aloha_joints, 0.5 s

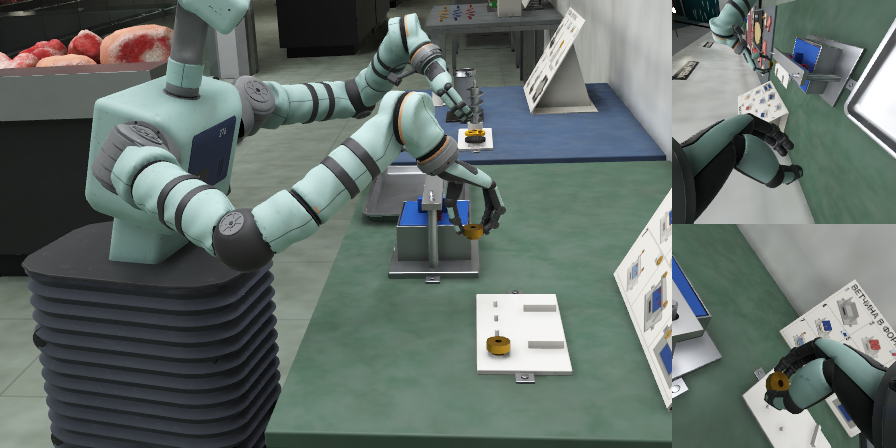R joints 76 46 -23 86 91 -105 46, 665 -192 118, 0 -1 -100, 91 41 0, 24, tips 13 21 104, 20 56 105, 5 59 105. L joints 62 72 -10 115 105 -90 -7, 572 256 199, 58 20 -79, -34 94 0, 22, tips 13 -22 105, 20 -56 105, 6 -57 106. Torso joints 134. Base. Camera 891 -1467 558, -31 90 -31, 95 31 -6
[1.081, 1.258, -0.182, 2.009, 1.827, -1.568, -0.118, 0.27, 0.013, -0.022, 0.105, 0.020, -0.056, 0.105, 0.006, -0.057, 0.106, 1.323, 0.810, -0.397, 1.498, 1.581, -1.840, 0.797, 0.30, 0.013, 0.021, 0.104, 0.020, 0.056, 0.105, 0.005, 0.059, 0.105, 0.134, 0.000, 0.000, 0.000]

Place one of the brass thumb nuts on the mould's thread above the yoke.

[1.081, 1.259, -0.181, 2.009, 1.828, -1.567, -0.118, 0.27, 0.013, -0.022, 0.105, 0.020, -0.056, 0.105, 0.006, -0.057, 0.106, 1.508, 0.719, -0.559, 1.620, 1.655, -1.984, 1.174, 0.11, 0.014, 0.036, 0.100, 0.020, 0.050, 0.103, 0.005, 0.050, 0.102, 0.134, 0.000, 0.000, 0.000]
